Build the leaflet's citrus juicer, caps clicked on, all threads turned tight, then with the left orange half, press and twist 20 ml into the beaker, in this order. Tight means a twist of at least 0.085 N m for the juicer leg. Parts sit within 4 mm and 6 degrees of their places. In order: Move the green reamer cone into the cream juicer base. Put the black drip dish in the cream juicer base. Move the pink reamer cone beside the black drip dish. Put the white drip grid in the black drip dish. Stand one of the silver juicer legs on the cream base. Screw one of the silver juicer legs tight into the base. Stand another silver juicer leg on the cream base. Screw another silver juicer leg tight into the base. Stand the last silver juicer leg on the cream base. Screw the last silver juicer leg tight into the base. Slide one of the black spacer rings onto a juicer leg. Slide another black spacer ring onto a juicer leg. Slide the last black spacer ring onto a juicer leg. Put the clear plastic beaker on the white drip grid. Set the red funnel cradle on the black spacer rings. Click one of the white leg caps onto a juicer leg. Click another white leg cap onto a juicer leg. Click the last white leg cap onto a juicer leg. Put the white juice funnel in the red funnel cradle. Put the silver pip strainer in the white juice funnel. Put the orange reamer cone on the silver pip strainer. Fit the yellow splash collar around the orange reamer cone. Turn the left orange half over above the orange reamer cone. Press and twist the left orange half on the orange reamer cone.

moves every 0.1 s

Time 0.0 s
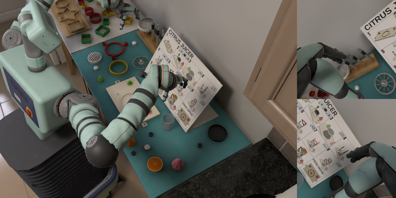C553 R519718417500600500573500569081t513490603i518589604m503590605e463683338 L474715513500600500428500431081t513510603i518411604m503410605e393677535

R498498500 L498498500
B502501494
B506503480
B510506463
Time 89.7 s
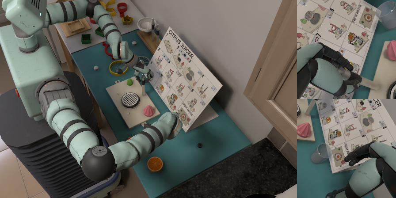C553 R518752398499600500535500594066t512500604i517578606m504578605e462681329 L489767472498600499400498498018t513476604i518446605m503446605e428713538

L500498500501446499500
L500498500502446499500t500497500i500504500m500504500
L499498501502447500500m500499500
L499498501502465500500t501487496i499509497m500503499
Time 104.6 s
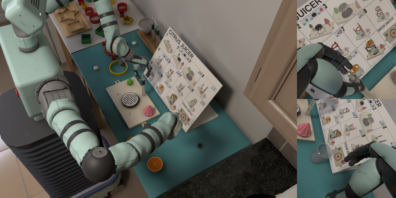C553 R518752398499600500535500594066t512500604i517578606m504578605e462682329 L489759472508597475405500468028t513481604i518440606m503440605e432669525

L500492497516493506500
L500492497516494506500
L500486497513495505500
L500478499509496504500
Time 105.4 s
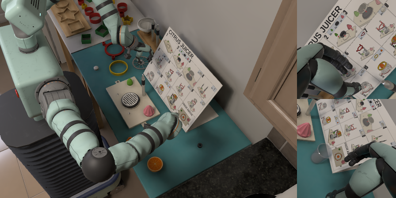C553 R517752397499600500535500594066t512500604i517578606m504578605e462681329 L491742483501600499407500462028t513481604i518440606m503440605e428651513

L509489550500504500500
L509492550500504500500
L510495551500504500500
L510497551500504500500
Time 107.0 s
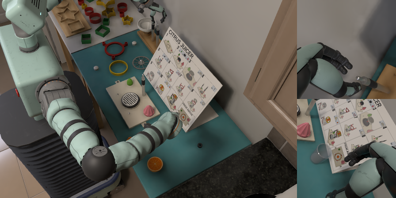C553 R518752398499600500535500594066t512500604i517578606m504578605e462682329 L507750559500600499401500483028t513481604i518440606m503440605e414682554

hold
L499498499
L499500500
L499507500501501500500
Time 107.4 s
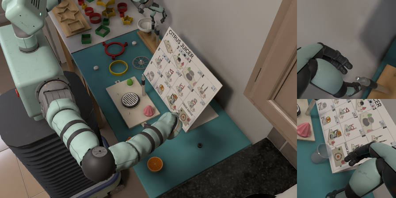C553 R518752398499600500535500594066t512500604i517578606m504578605e462682329 L507750559501600500401501484028t513481604i518440606m503440605e414682553

L499515499
L499520499e507509496
L499521499500500500500
L499519499
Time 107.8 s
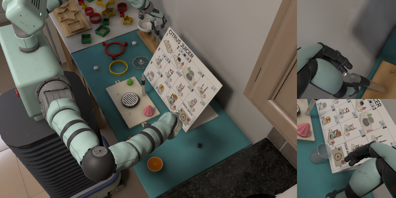C553 R518752398499600500535500594066t512500604i517578606m504578605e462682329 L508760558500600500401500484028t513481604i518440606m503440605e416686552

L498517500
L498514500
L498511500
L498506500
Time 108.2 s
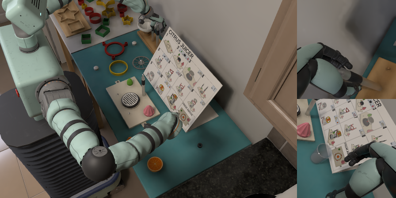C553 R518752398499600500535500594066t512500604i517578606m504578605e462682329 L508766558500600500401500484028t513481604i518440606m503440605e418690552

hold
hold
Lt500497500i500504500m500503500
Lt500492500i500506500m500508500
Li500506500m500505500
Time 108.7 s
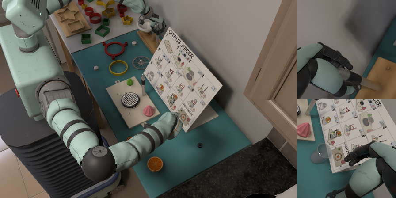C553 R518752398499600500535500594066t512500604i517578606m504578605e462682329 L508766558500600500401500484022t513478605i518444606m503443605e418691552

Lt500496500i500506500m500505500
Lt500496500i500505500m500505500
Lt500498499i500502499m500501499
Lt500493498i500505498m500502499
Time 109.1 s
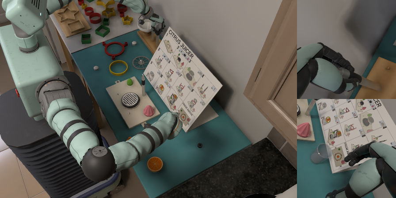C553 R518752398499600500535500594066t512500604i517578606m504578605e462682329 L508766558500600500401500484012t513474605i518449606m503449605e418691552

hold
L499497500t500496499i500503499m500501500
L499491500t501496499i499504499
L498484500t501494499
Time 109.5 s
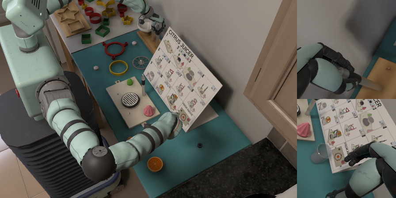C553 R518752398499600500535500594066t512500604i517578606m504578605e462682329 L508765558500600500401500484011t512472604i518449605m503449605e418690552

L498477500t501493498i500505498m501502499
L497473498t501492498i500506498
L492467490500501501500t502492497m500503499
L485465480500502501500t502490497i499507498e489467501
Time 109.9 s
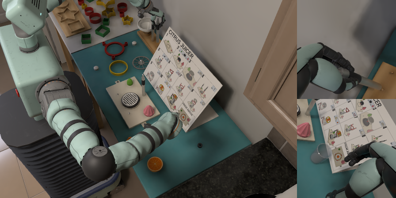C553 R518752398499600500535500594066t512500604i517578606m504578605e462682329 L507754556500600500401500485010t513472604i518450605m504449605e415682553

L477477468500503500500
L471492458500504500500t501490497i499508498m500503499
L468499455500505501500i500509497
L468501455499505501500m501504499
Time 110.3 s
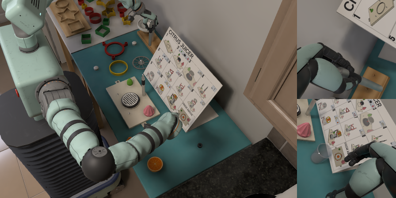C553 R518752398499600500535500594066t512500604i517578606m504578605e462682329 L496748540500600501400501490009t513471604i518450605m503450605e409668552

L468502454499505501500
L469503454499504501500
L471503453499504500500
L474502451499505500500
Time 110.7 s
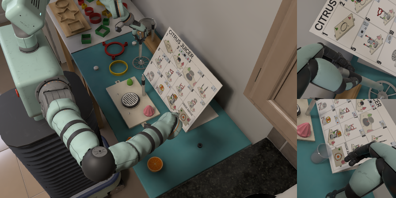C553 R518752398499600500535500594066t512500604i517578606m504578605e462682329 L483750520501600501400501497009t513472604i518450605m504450605e407665553

L477502449500505501500e513499490
L480502449500505501500e518498485
L484501448499505501500e522499481
L487501448499505500500
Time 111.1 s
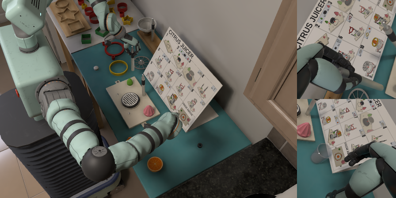C553 R518752398499600500535500594066t512500604i517578606m504578605e462682329 L475751497500600501400500504009t513472604i518450605m504450605e414665547

L490502448500504500500
L492502447500504500500
L495501447499505500500
L497501447499505500500e526502461
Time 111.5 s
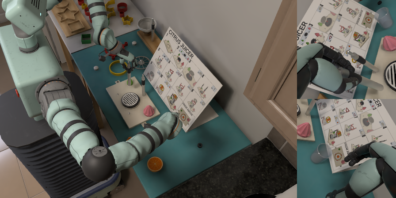C553 R518752398499600500535500594066t512500604i517578606m504578605e462681329 L472752474500600501401500511009t513472604i518450605m504450605e426666534

L497501447499504500500
L497502447500504500500t502489497i499507498m500504498
L497508451500504499500
L497516458499504499500
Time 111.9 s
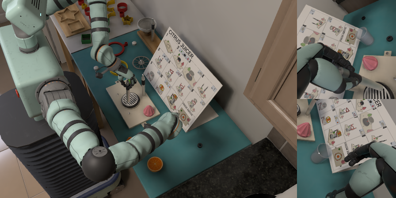C553 R518752397499600500535500594066t512500604i517578606m504578605e462681329 L472755451500600501401499517009t513472604i518450605m504450605e436668515

L498521474
L499522490
L498514499
Lt502491497
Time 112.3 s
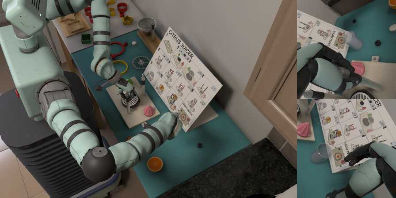C553 R518752398499600500535500594066t512500604i517578606m504578605e462681329 L471764444500600501402500519009t513472604i518450606m504450605e440676508

L498499501500501500500
L499498500i499507497m500503498
hold
Lt501489496
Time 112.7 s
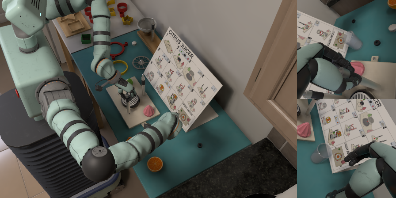C553 R518752397499600500535500594066t512500604i517578606m504578605e462681329 L471764443500600501402500520009t514472604i518450605m504451604e440676509

L501499501
L503501501
L501502500i499508498
L499502500
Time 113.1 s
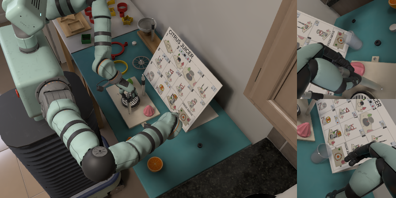C553 R518752398499600500535500594066t512500604i517578606m504578605e462681329 L472765443500600501402500519009t514471604i518449605m504450604e440677508

L499501500
L499501500
L498501501
Le500499497
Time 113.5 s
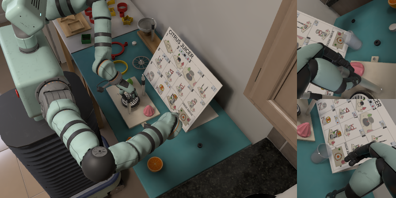C553 R518752397499600500535500594066t512500604i517578606m504578605e462681329 L472765443500600501402500520009t514471604i517450606m504451604e440678508

Lt500490497i500508497
hold
hold
L499497501
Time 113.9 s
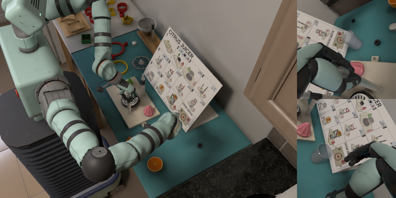C553 R518752397499600500535500594066t512500604i517578606m504578605e462681329 L472765443500600501402500520009t514472604i518450605m504451604e440677508

L499495501
hold
L498497500
hold
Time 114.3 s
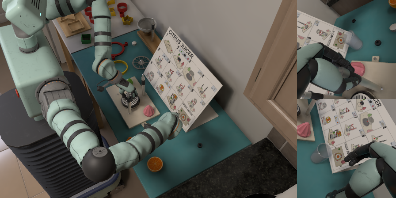C553 R518752398499600500535500594066t512500604i517578606m504578605e462681329 L473764444500600501402500519009t514472604i518450605m504451604e440677508

hold
hold
hold
L499498499
L498499497
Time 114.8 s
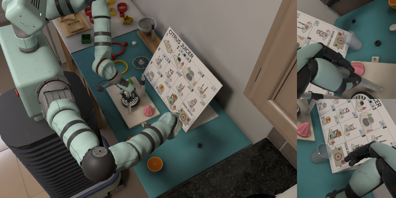C553 R518752398499600500535500594066t512500604i517578606m504578605e462681329 L473764443500600501402500519009t513472604i518450605m504451604e440677508

L497500498
L498501499
L499502500
L499502501
